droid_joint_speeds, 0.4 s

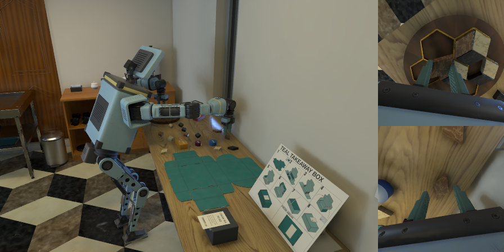R joints 120 40 -101 50 -82 86 77, 642 -422 49, 0 0 -100, 93 37 0, 52. L joints 110 48 -79 120 90 -98 -76, 429 202 75, 0 1 -100, 53 -85 -1, 35. Torso joints 411. Base. Camera -517 -1827 880, 47 79 -40, 86 -51 0

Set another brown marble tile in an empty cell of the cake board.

[0.00, 0.00, 0.00, 0.00, 0.00, 0.00, 0.00, 0.53, -0.07, 0.24, 0.01, -0.02, -0.07, 0.04, 0.33, 0.77, 0.000, 0.000, 0.000, 0.000]
